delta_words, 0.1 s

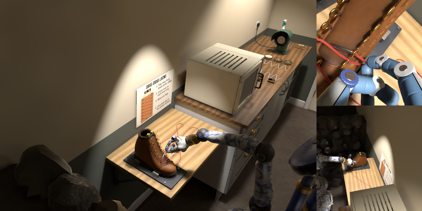R 108 1115 1239, -72 66 21, 32 5 95, 11, tips 0 28 102, 5 2 145, -7 0 144. Base. Camera 2038, 3 54 84, 100 -5 0

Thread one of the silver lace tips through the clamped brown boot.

R right 3 away 3 close 11t500500498i493497496m505501498 B500500500
